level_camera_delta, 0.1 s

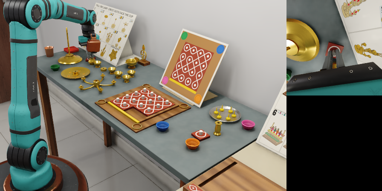R -308 675 1784, 0 100 0, 90 0 44, 12. Camera 703, 0 46 89, 100 0 0

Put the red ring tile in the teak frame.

R500475499500499500489
